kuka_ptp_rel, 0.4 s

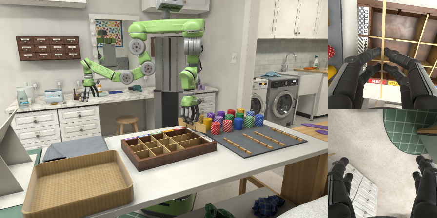R joints 75 -27 82 60 114 155 38, 180 -560 172, 0 0 -100, 100 2 0, 126, tips 18 -74 147, 18 74 147, -18 74 147, -18 -74 147. L joints 6 -32 81 62 124 136 -100, 453 256 138, 6 9 -99, 75 -66 -2, 0, tips 19 7 146, 18 -7 146, -18 -7 146, -18 7 146. Torso joints 755. Base. Camera 1583 441 535, -92 -28 -27, -28 96 -1

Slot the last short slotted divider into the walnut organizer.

R: PTP_REL {A1 0.01, A2 0.04, A3 -0.27, A4 0.18, A5 0.14, A6 -0.16, A7 0.13}
L: PTP_REL {A1 -4.27, A2 2.33, A3 -3.02, A4 -1.78, A5 2.82, A6 -5.03, A7 3.58}
L: GRIP(0.1)
SET_torso({t1 1.0})
